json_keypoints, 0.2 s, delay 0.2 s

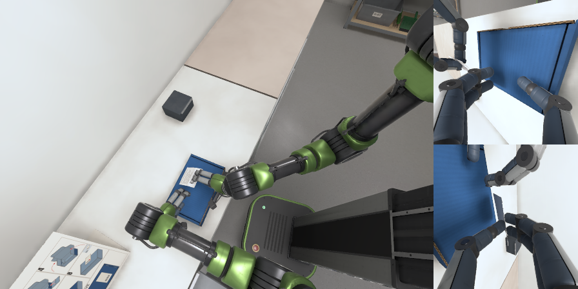R 507 -27 179, 86 -11 -50, 50 -7 87, 0, tips 0 -7 144, 12 5 146, -12 6 146. L 542 58 140, -16 -67 -72, 13 71 -69, 37, tips 0 27 145, 12 -27 147, -12 -27 146. Base. Camera 355 138 903, 16 -39 -91, -96 -29 -4
{"right": {"points": [404.0, -14.4, 238.8, 502.1, -26.7, 170.2, 512.0, -28.0, 187.5], "thumb": [0.0, -7.3, 144.3], "index": [11.5, 5.2, 146.4], "middle": [-11.5, 6.3, 145.6]}, "left": {"points": [561.5, 138.4, 226.5, 546.1, 77.9, 120.1, 538.8, 37.4, 159.5], "thumb": [0.0, 27.4, 145.4], "index": [11.5, -26.7, 146.5], "middle": [-11.5, -26.7, 146.3]}, "base": [0.0, 0.0, 0.000]}

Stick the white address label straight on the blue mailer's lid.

{"right": {"points": [402.7, -16.0, 215.9, 500.8, -28.4, 147.2, 510.8, -29.7, 164.5], "thumb": [0.0, -0.9, 141.9], "index": [11.5, -2.9, 142.6], "middle": [-11.5, 0.0, 143.3]}, "left": {"points": [561.3, 138.5, 226.5, 546.0, 78.1, 120.0, 538.6, 37.3, 159.7], "thumb": [0.0, 27.2, 145.3], "index": [11.5, -27.5, 146.5], "middle": [-11.5, -26.8, 146.3]}, "base": [-0.1, 0.1, 0.000]}
